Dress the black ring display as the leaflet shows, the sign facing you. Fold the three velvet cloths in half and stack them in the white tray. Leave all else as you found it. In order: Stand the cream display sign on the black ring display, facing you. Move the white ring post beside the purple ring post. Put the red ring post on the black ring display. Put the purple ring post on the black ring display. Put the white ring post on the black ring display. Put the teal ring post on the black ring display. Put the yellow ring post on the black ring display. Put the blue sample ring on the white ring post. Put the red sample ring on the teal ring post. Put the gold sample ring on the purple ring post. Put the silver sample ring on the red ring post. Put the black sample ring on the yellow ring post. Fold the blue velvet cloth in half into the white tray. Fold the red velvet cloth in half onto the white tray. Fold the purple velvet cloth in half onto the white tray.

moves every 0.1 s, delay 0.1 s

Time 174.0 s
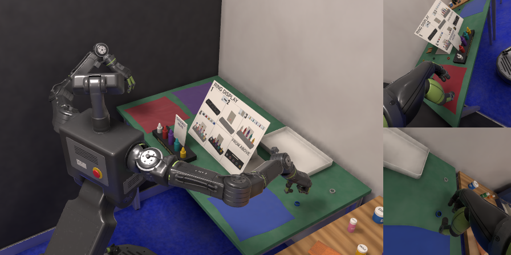C536 R609817576500600499598500521020t517522606i517571608m506544574r490540566l479539560e537751514 L416779719500600499402500522036t514478624i521428625m504427625r490462559l479462554e349771684

R503505498
hold
R499498500
hold
R499499500
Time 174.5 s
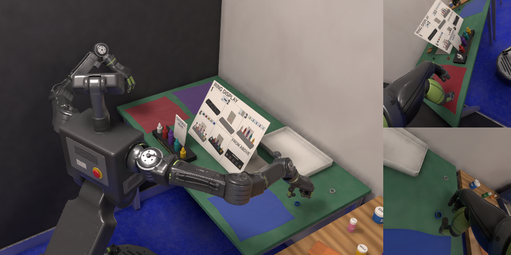C536 R612821575500600499598500521020t517522606i517571608m506544574r490540566l479539560e538751515 L416779719500600499402500522036t514478624i521428625m504427625r490462559l479462554e349771684

R499503499
R499507499
R499512499
R499516499
R499518499
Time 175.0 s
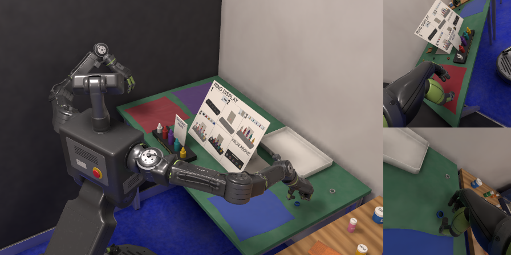C536 R612825575500600499598500521020t517522606i517571608m506544574r490540566l479539560e538752516 L416779719500600499402500522036t514478624i521428625m504427625r490462559l479462554e349771684

R499517499
R499513499e501506503 Le500499500
R499508499e500506501
R499505498
R499503500501500500500
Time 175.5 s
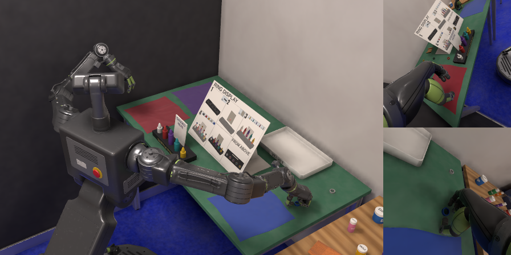C536 R612833574500600499598500521020t517522606i517571608m506544574r490540566l479539560e539754518 L416779719500600499402500522036t514478624i521428625m504427625r490462559l479462554e349771684

R499503500
R499502500
hold
Ri500501500
hold
Ri499501501
Rt500506500i500495501
Rt500504500i500500501
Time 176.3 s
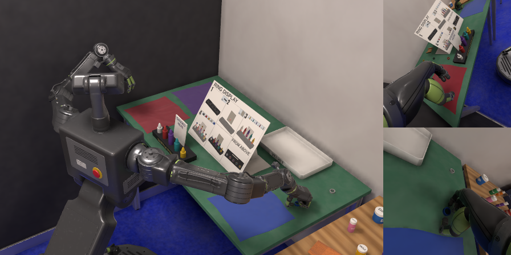C536 R612834575500600500598500521020t517522606i517571607m506544574r490540566l479539560e539754519 L416779719500600499402500522036t514478624i521428625m504427625r490462559l479462554e349771684

Rt500503499i501497499m500500498r500500498l500501498
Rt500502499i501497499m500500497r500500497l500500497
Rm500500497r500500497
Ri500497500m500500497r500500497l501500497
Rt500502500m500500497r500500497
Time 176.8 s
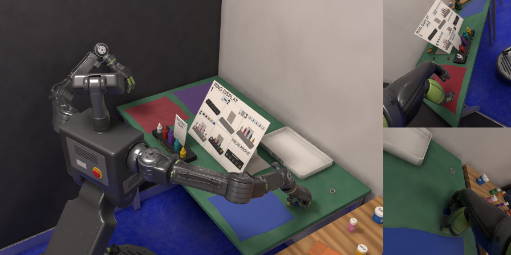C536 R612834575500600500598500521013t517527605i518567606m506544571r490540564l479539557e539754519 L416779719500600499402500522036t514478624i521428625m504427625r490462559l479462554e349771684

Ri500498500m500500497r500500497l501501498
Rt500502500i500498500m500500497r500500497l500501498
Rt500502500i500497500m500500497
Rm500500497r500501498l500501498
Rt501502500m500501498
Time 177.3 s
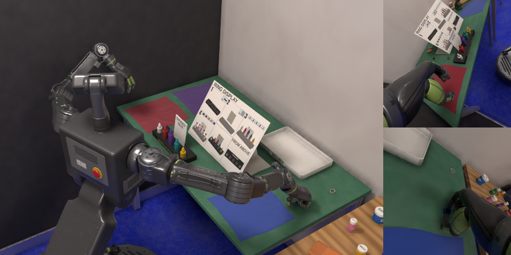C536 R612834575500600500598500521010t517530605i518565606m506544567r491540559l479540554e539754519 L416779719500600499402500522036t514478624i521428625m504427625r490462559l479462554e349771684

R499498499t501503500i501497500r499501499l500501499
R499497499t501503499r499501499
R499494500t500503499i500497499
R499492500i500496499r500501499
R499491500t500503499
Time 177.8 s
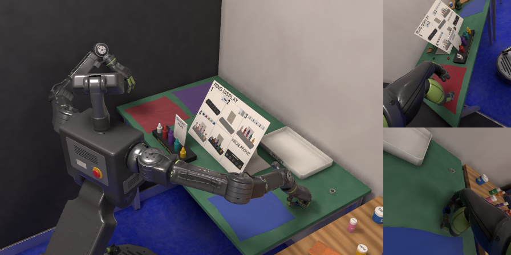C536 R611833575500600500598500521009t518531606i518564607m506545565r490542558l479541552e539754518 L416779719500600499402500522036t514478624i521428625m504427625r490462559l479462554e349771684

R500491499
R500491499t500504499
R499492499
R499493500
R499494500
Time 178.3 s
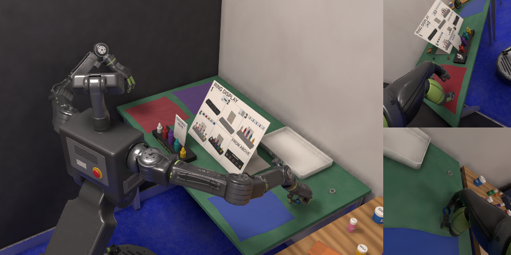C536 R612830574500600500598500521009t517531606i518563608m506545565r490542557l479541552e538754517 L416779719500600499402500522036t514478624i521428625m504427625r490462559l479462554e349771684

hold
hold
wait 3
R498498501
hold
hold
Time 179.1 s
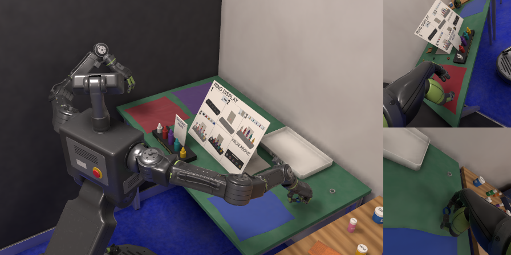C536 R611828575500600500598500521009t517531606i518563608m506545565r490542557l479541552e538754517 L416779719500600499402500522036t514478624i521428625m504427625r490462559l479462554e349771684

hold
R497494500
R494487501
R491480502
R489475503
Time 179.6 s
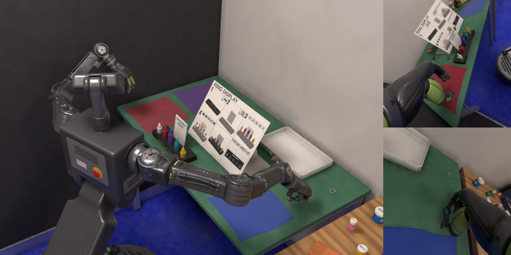C536 R610826575500600500598500521009t517531606i518563608m506545565r490542557l479541552e538753515 L416779719500600499402500522036t514478624i521428625m504427625r490462559l479462554e349771684

R487474504
R485475505
R479479508500499500500
R472483511500498500500
R467485513500497499500
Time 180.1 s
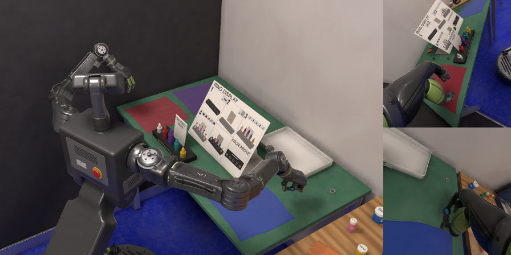C536 R603814578500600500598500521009t517531606i518563608m506545565r490542557l479541552e535753510 L416779719500600499402500522036t514478624i521428625m504427625r490462559l479462554e349771684

R465486514
R465487514500498500500
R465487515500497500500
R465488514500497500500
R465487514500497500500
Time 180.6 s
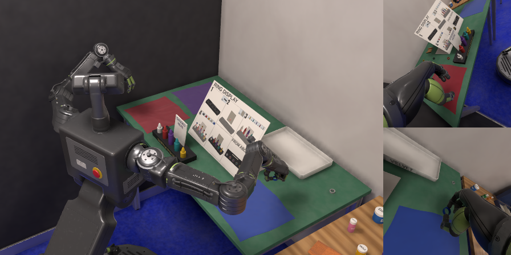C536 R585807586502600500597498526009t517531606i518563608m506545565r490542557l479541552e533753507 L416779719500600499402500522036t514478624i521428625m504427625r490462559l479462554e349771684

R465487514500497500500
R465487515500497500500
R465488514500498500500
R465487514500498500500
R465487514500497500500
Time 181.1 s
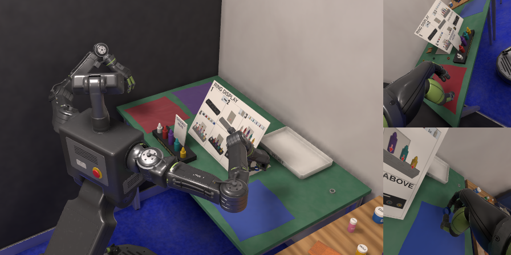C536 R567801594503600501595497530009t517531606i518563608m506545565r490542557l479541552e535752509 L416779719500600499402500522036t514478624i521428625m504427625r490462559l479462554e349771684

R464488515500497500500e506491515
R465491515500497500500e508490517
R465493515500497499500e508488520
R464497516500497500500
R465498517500497500500
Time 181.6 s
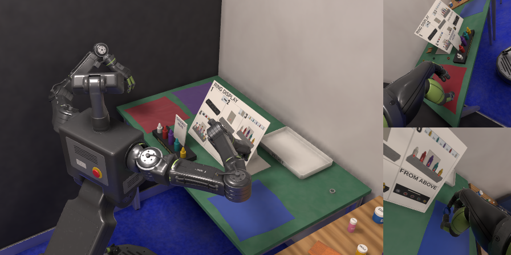C536 R548796603504600501593496535009t517531606i518563608m506545565r490542557l479541552e538748518 L416779720500600499402500522036t514478624i521428625m504427625r490462559l479462554e349771684

R465499517500497500500
R464500517500497500500
R464500517500497500500
R464499517501497500500
R465499517501497500500
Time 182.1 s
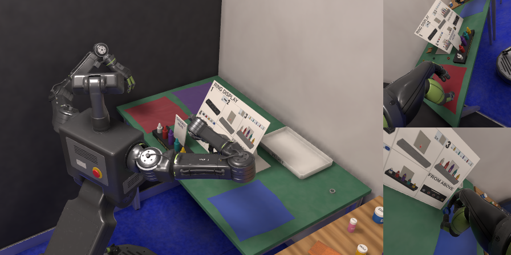C536 R529796612505600501591495540009t517531606i518563608m506545565r490542557l479541552e543742535 L416779720500600499402500522036t514478624i521428625m504427625r490462559l479462554e349771684

R465499517500497500500e499487545
R465499517500496500500e496486545
R466499517500496500500
R466500519500497500500
R468500521500497500500
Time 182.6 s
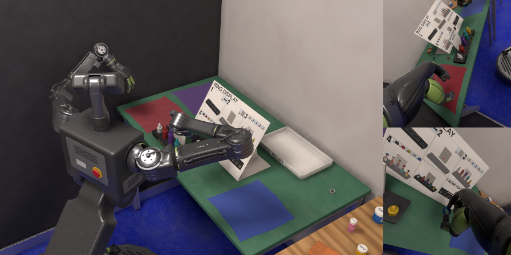C536 R511796622505600502589495546009t517531606i518563608m506545565r490542557l479541552e542736559 L416779720500600499402500522036t514478624i521428625m504427625r490462559l479462554e349771684

R470500524500496501500
R472500525500495501500
R472500525500495501500t500503499i501496498
R472500525501495500500
R472501526501495500500
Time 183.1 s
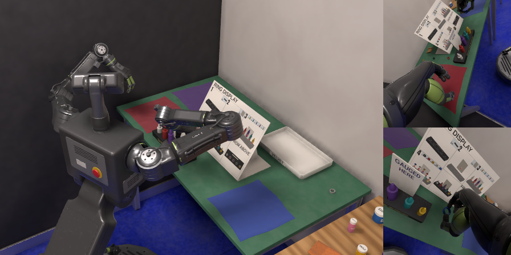C536 R494796636504600502585495552009t517531606i518563608m506545565r490542557l479541552e534734582 L416779720500600499402500522036t514478624i521428625m504427625r490462559l479462554e349771684

R472500526501495500500
R473500526500495500500
R474500527500495500500
R476501528500495501500
R477501530501495501500
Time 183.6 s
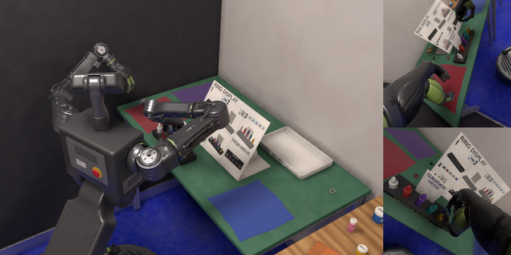C536 R480797651505600502580495560009t517530606i518563607m506545565r490542557l479541552e523735599 L416779720500600499402500522036t514478624i521428625m504427625r490462559l479462554e349771684

R479500531501495501500
R480500532500495501500
R480500531500495501500
R480501531500494501500
R483502530500494501500
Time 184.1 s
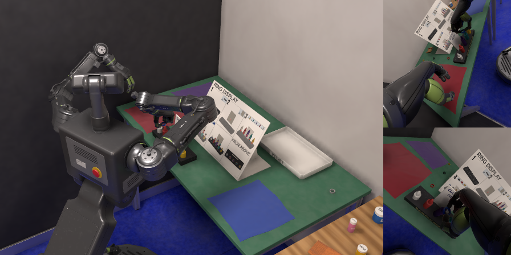C536 R468798668503600502574497567009t517530606i518563607m506545565r490542557l479541552e512736610 L416779720500600499402500522036t514478624i521428625m504427625r490462559l479462554e349771684

R487503529500495501500
R491505527500495501500e485513512
R495508526500495501500e489520510
R498509523500495501500e492524508
R499510520500495502500e493525507
